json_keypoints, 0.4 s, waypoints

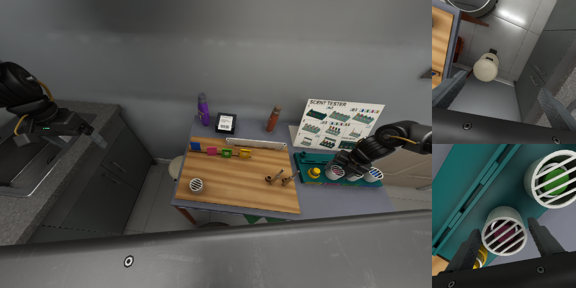R 368 -603 70, 0 0 -100, -69 -72 0, 71. L 414 394 338, 0 0 -100, 4 100 0, 110. Base. Camera 122 -6 714, 57 -4 -82, -8 -100 0
{"right": {"points": [367.8, -603.6, 190.1, 399.2, -570.2, 70.2, 336.0, -636.3, 70.0]}, "left": {"points": [414.3, 394.1, 457.5, 417.1, 459.4, 337.7, 411.4, 329.5, 337.4]}, "base": [0.0, 0.0, 0.000]}

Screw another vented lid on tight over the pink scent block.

{"right": {"points": [367.2, -603.6, 190.8, 372.4, -578.0, 70.8, 362.7, -628.5, 70.7]}, "left": {"points": [414.6, 394.3, 457.4, 417.4, 459.6, 337.5, 411.7, 329.7, 337.2]}}
